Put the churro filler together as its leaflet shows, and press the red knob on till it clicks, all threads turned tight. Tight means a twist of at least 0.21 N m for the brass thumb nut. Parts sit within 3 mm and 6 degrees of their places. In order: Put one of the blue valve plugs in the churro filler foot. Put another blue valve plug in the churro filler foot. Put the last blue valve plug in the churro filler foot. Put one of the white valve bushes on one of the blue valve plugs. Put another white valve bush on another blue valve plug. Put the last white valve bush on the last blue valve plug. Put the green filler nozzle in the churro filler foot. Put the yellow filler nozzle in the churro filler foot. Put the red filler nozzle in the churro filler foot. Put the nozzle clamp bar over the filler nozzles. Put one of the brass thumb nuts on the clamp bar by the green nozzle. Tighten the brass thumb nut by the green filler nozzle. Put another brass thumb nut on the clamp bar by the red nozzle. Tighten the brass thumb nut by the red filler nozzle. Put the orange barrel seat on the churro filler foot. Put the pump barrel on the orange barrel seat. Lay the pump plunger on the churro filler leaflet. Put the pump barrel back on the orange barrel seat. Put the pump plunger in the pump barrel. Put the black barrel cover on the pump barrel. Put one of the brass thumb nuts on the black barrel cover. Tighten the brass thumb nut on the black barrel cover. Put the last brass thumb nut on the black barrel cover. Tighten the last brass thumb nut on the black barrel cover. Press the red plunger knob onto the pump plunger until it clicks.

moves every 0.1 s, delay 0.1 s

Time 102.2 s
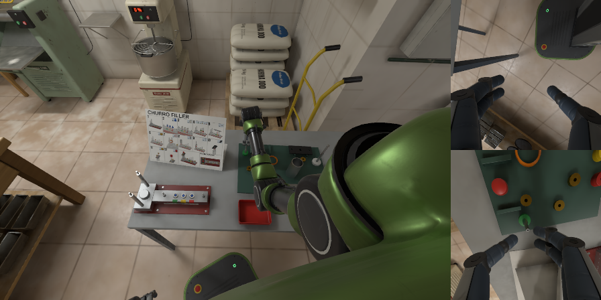C554 R531696407499599489485489402025t500478645i512520647m488520646e539647310 L440708232489596525538527411070t500544645i512457647m488457647e471628156 E472554

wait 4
R499499498
hold
hold
hold
R500508497
R500518496
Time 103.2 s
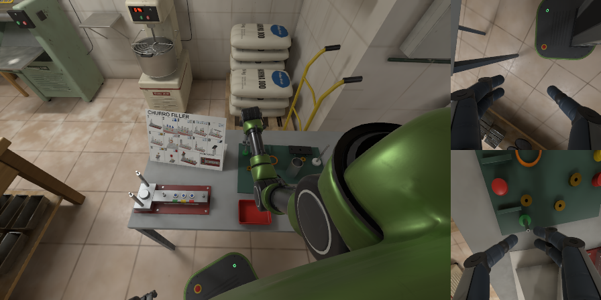C554 R531697407499599490485490402025t500478645i512520647m488520646e539647310 L440708232489596525538527411070t500544645i512457647m488457647e471628156 E472554

R500529495
R500534496
R500535497
R500532498
R500525499
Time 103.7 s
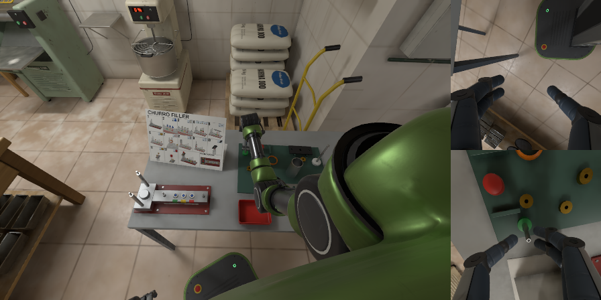C554 R531707406499599490485490402025t500478645i512520647m488520646e539647309 L440708232489596525538527411070t500544645i512457647m488457647e471628156 E472554

R500516499
R500508499
hold
hold
Rt500503500i500495499m500496500
